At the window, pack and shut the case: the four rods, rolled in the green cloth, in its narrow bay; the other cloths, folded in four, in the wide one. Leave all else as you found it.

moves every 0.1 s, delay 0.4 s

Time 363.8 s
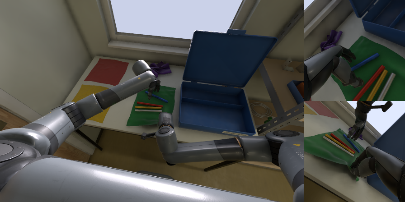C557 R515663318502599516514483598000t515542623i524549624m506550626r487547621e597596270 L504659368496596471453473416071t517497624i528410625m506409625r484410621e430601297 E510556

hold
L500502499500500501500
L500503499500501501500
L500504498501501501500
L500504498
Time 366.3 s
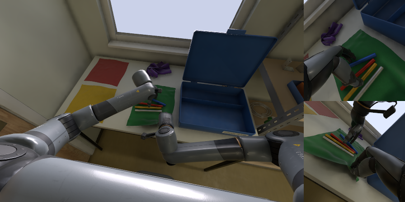C557 R515663318502599516514483598000t515542623i524549624m506550626r487547621e597596270 L503662357499596472467473410071t517497624i528410625m506409625r484410621e426606290 E510556

L500500494500496500500
L500500494500496500500
L500500494500496500500
L500500494500497500500
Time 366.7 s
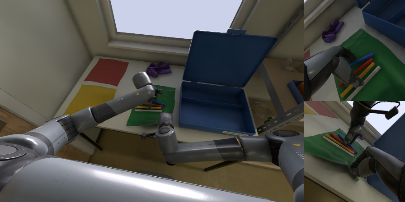C557 R515663318502599516514483598000t515542623i524549624m506550626r487547621e597596270 L503662355501596471473472408071t517497624i528410625m506409625r484410621e425607288 E510556

L500500494500497500500
L500500495500496500500
L499500494500497500500
L499500494500498500500
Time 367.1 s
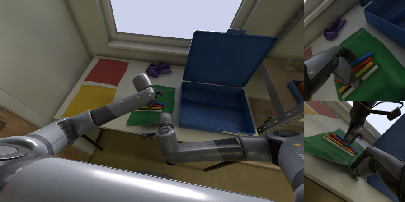C557 R515663318502599516514483598000t515542623i524549624m506550626r487547621e597596270 L503662352502596471478473406071t517497624i528410625m506409625r484410621e425608286 E510556

L499500494500498501500
L499500494500498501500m500501499
L499500494500498500500
L499500494
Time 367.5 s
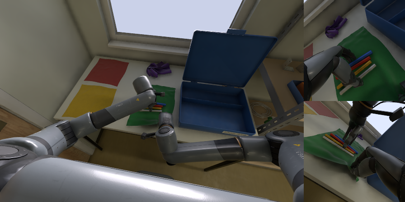C557 R515663318502599516514483598000t515542623i524549624m506550626r487547621e597596270 L503662350504596472483473405071t517497624i528410625m506409625r484410621e424609284 E510556

L499500494500499500500m500501500
L499500494500499500500
L499500494499499500500
L499500494499499500500
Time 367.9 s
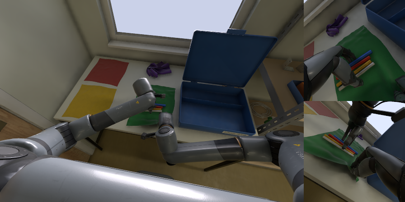C557 R515663318502599516514483598000t515542623i524549624m506550626r487547621e597596270 L502662347504596472486473405070t517497624i528410625m506410624r484410621e424610283 E510556

L499501495500499500500
L498501495m500500501
L499500496
hold
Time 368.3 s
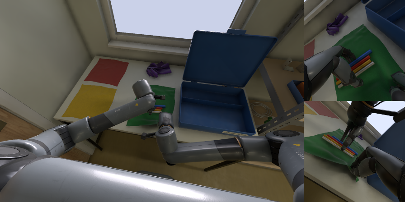C557 R515663318502599516514483598000t515542623i524549624m506550626r487547621e597596270 L502662345505596472487472405070t517497624i528410625m506410624r484410621e423611281 E510556

L500500499
hold
hold
hold
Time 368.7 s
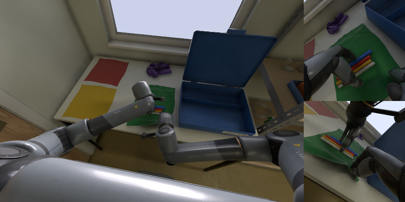C557 R515663318502599516514483598000t515542623i524549624m506550626r487547621e597596270 L501662343505596472488473405070t517497624i528410625m506410625r484410621e422611280 E510556

hold
hold
hold
L500496503
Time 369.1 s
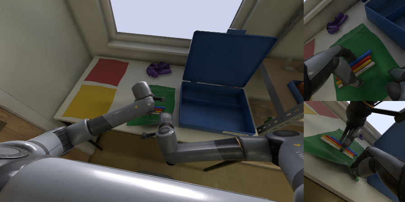C557 R515663318502599516514483598000t515542623i524549624m506550626r487547621e597596270 L501662343505596472488473405070t517497624i528410625m506410625r484410621e422611279 E510556

L500491505
L496484505
L491481503500501500500
L482486502500505500500
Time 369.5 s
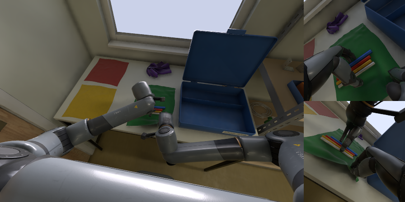C557 R515663318502599516514483598000t515542623i524549624m506550626r487547621e597596270 L501662343505596472488472405070t517497624i528410625m506410625r484410621e422611279 E510556

L474493501501509500500
L473497500501513500500e472486495
L476499498501516500500
L479499498501517499500
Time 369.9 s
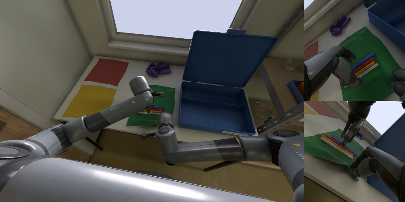C557 R515663318502599516514484598000t515542623i524549624m506550626r487547621e597596270 L499656345504596472486473405070t517497624i528410625m506410625r484410621e420610281 E510556

L481499499501516499500
L483499498501516500500
L484500498501516500500
L484499498501517499500
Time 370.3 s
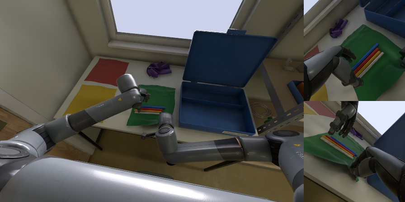C557 R515663318502599516514483598000t515542623i524549624m506550626r487547621e597596270 L488655345499596473467474409070t517497624i528410625m506410625r484410621e410604279 E510556

L485499498501517499500
L486500499501516499500
L486500499501516499500
L487499499501516500500
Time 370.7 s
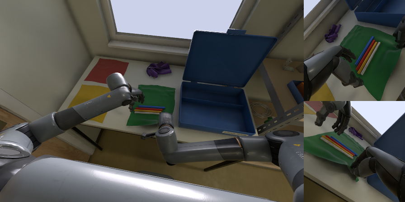C557 R515663318502599516514483598000t515542623i524549624m506550626r487547621e597596270 L480654344493597476445476420070t517497624i528410625m506410625r484410621e402599277 E510556

L487499500501517500500
L488500501500516499500
L489500501500516498500
L491501501500517498500
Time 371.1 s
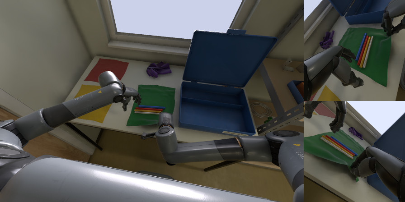C557 R515663318502599516514483598000t515542623i524549624m506550626r487547621e597596270 L473654344489597481427479436070t517497624i528410625m506410625r484410621e396593277 E510556

L491501501500517499500
L491501500500516499500
L491502500500516498500
L492503500500516498500
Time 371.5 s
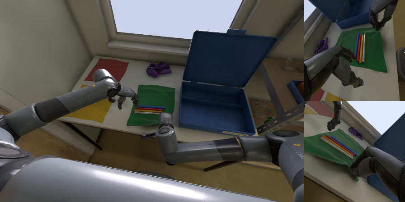C557 R515663318502599516514483598000t515542623i524549624m506550626r487547621e597596270 L469654344486598484414480453070t517497624i528410625m506410625r484410621e393588278 E510556

L492503501500517498500
L492504501500517498500
L492506501500516499500
L494510501500513499500
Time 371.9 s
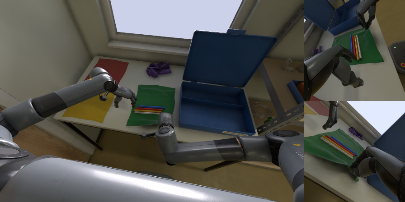C557 R515663318502599516514483598000t515542623i524549624m506550626r487547621e597596270 L465655345485598489404483479070t517497624i528410625m506410625r484410621e393585280 E510556

L496513500500510499500
L498514499
L500511500
L501506499500500500500
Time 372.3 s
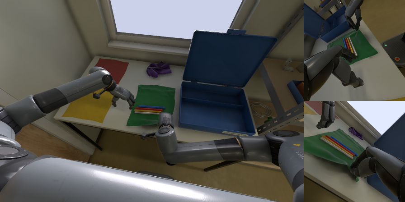C557 R515663318502599516514483598000t515542623i524549624m506550626r487547621e597596270 L461657345485599493401485503070t517497624i528410625m506410625r484410621e394585282 E510556

L500502500
hold
hold
hold
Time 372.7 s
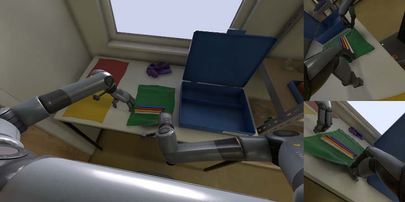C557 R515663318502599516514483598000t515542623i524549624m506550626r487547621e597596270 L461663345486599494401486509070t517497624i528410625m506410625r484410621e396587283 E510556

L501500499
L502501499
L503502499
L504502500501500500500
L505502500
L505501499
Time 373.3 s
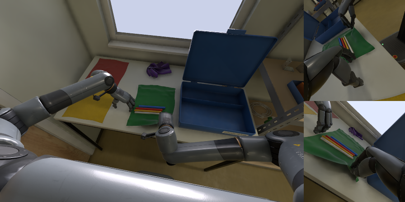C557 R515663318502599516514483598000t515542623i524549624m506550626r487547621e597596270 L461663345486599494401486509070t517497624i528410625m506410625r484410621e396587283 E510556

L506500499
L506499499
L506499500
L506500500
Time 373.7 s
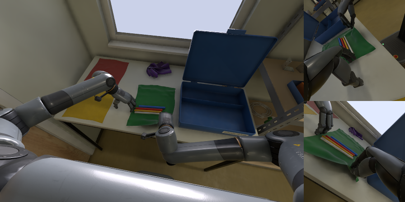C557 R515663318502599516514483598000t515542623i524549624m506550626r487547621e597596270 L462664345485599495401486509070t517497624i528410625m506410625r484410621e397588284 E510556

L506500499m500500499
L506500499m500499499
L506500499
L506500500
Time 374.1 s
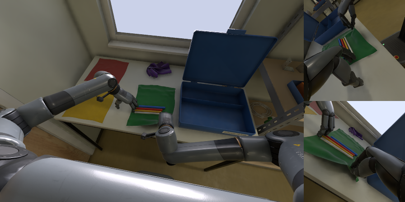C557 R515663318502599516514483598000t515542623i524549624m506550626r487547621e597596270 L465664345485599495401486509070t517497624i528410625m506410625r484410621e398589284 E510556

L506500500
L504500499
L503500499
hold
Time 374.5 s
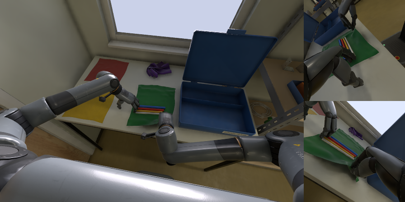C557 R515663318502599516514483598000t515542623i524549624m506550626r487547621e597596270 L467664344486599495401486509070t517497624i527410625m506410624r484410621e399589285 E510556

hold
Lm500499501
hold
hold
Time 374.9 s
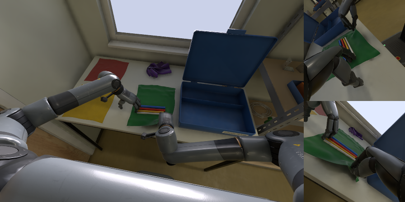C557 R515663318502599516514483598000t515542623i524549624m506550626r487547621e597596270 L469664344486599495401486509070t517497624i527410625m506410624r484410621e400590285 E510556

hold
hold
hold
hold
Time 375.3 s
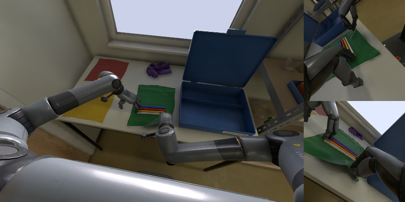C557 R515663318502599516514483598000t515542623i524549624m506550626r487547621e597596270 L469664344486599495401486509070t517497624i527410625m506410625r484410621e400590285 E510556

R500499500 L496498501t500498500i500503500m500502500r500502500
L492494501t500492500i499509500m500508500r501508500
R500498501500499501500 L489487500t500488500i499512500m500512499r501511500
R500497502 L488481497t500489500i499512500m500512499r501511500
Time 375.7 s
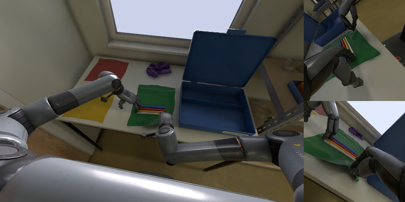C557 R515663318502599516514483598000t515542623i524549624m506550626r487547621e597596270 L469664344486599495401486509070t517497624i527410625m506410625r484410621e400590285 E510556

R501496502499499501500 L490479490500497499500t500490500i499510500m500512500r501511500
R501496501499499501500 L494481484500493498500t500492500i500505500m500505500r500505500
R500496501500499501500 L498487484501489496500t500498500i500503500m500504500r500505500
R500496502500499501500 L500493487501486495500t500497500m500502500
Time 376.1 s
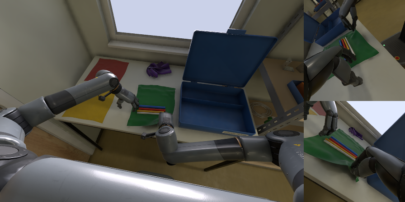C557 R515663318501599516514484598000t515542623i524549624m506550626r487547621e597595269 L466661344486599495401486509057t517490624i527418625m506416625r484416621e398588284 E510556

R501496503499499501500 L501496489501485494500t500499500i500502500
R501497503499499501500 L502498491502485494500t501492498i500506499m500503499
R500497502500498501500 L503499492502485495500t500498500i500501500m500501500
R500496501500498501500 L503499492502485495500i500499500m500499500e491494482
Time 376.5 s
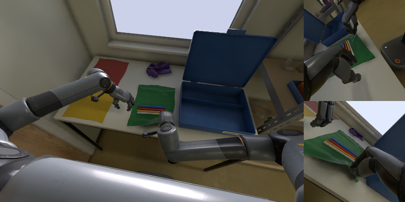C557 R515661319500599516513485598000t515542623i524549624m506550626r487547621e599594270 L464653339489599494401489499037t517480624i526427625m506426625r485426621e390583278 E510556

R501496502499499501500 L503499491502485494500t500503501m500499501
R501496502499499501500 L503499491502485494500m500499500
R500496502500499501500 L504499492501484494500t500501500
R500496502500499501500 L504499492501485495500
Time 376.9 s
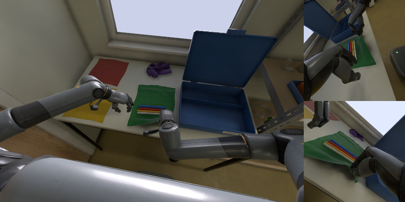C557 R516660320498599515511486598000t515542623i524549624m506550626r487547621e600593270 L465652335499600495403498477029t517476623i526431624m506429624r485428621e385581269 E510556

R501496502499499501500 L504500491502485495500
R501496501499499501500 L505500491502485495500
R500496501500499501500 L506500490502485494500
R500496502500499501500 L506501489502485494500
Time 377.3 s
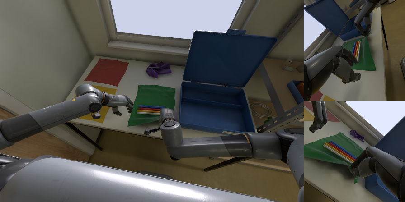C557 R516658321496599514509486599000t515542623i524549624m506550626r487547621e601591270 L466652332508600498411507455034t517478624i526428625m506428624r485428621e382581260 E510556

R500496503499498501500 L506502488503485495500
R501496502499498501500 L507503488504485496500
R501496502500499502500 L510504487504485496500
R501496502500499502500 L511506487505485496500
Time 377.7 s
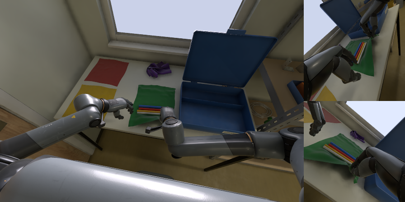C557 R516656321495599513508487599000t515542623i524549624m506550626r487547621e602590270 L469651328516599503424515436034t517479624i526428625m506428624r485428621e384587247 E510556

R500497501499499501500 L512507487506485496500
R500496502499499501500 L513509487507485497500
R500496502500499501500 L512508488506487498500
R501497501500499501500 L511507490505489498500
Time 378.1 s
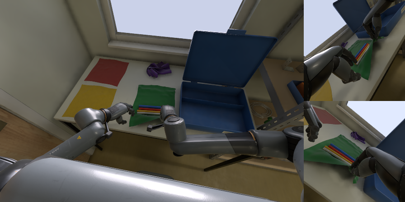C557 R516655323492599512506488599000t515542623i524549624m506550626r487547621e604589270 L472652323522597512442523422034t517479624i526428625m506428624r485428621e395600227 E510556

R501498501 L509506493504491499500
L507504495503494499500
hold
L500501499
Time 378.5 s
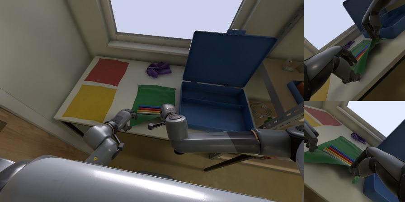C557 R516653323491599511505489599000t515542623i524549624m506550626r487547621e605588270 L477656318523594526462533414034t517479624i526428625m506428624r485428621e418607206 E510556

hold
hold
R500499500
hold
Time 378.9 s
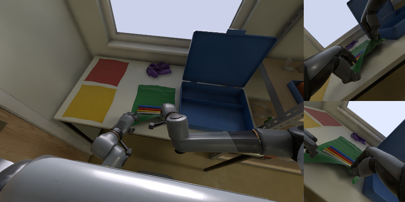C557 R516653324490599511505489599000t515542623i524549624m506550626r487547621e605587270 L480657316522592532471537412034t517479624i526428625m506428624r485428621e431607198 E510556

hold
hold
hold
hold
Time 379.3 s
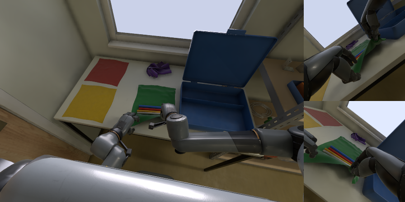C557 R516653324490599511505489599000t515542623i524549624m506550626r487547621e605587269 L480657316522592532470537412034t517479624i526428625m506428624r485428621e431607198 E510556

hold
hold
hold
hold
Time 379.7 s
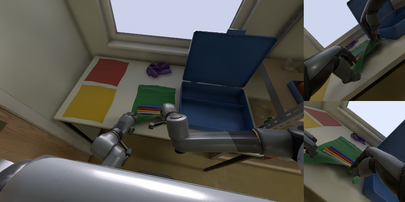C557 R516653324490599511505489599000t515542623i524549624m506550626r487547621e605587270 L480657316522592532470537412034t517479624i526428625m506428624r485428621e431607198 E510556

hold
hold
hold
hold
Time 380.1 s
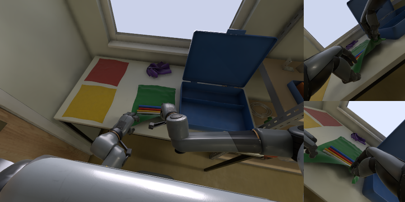C557 R516653324490599511505489599000t515542623i524549624m506550626r487547621e605587270 L480657316522592532470537412034t517479624i526428625m506428624r485428621e431607198 E510556

hold
hold
hold
hold
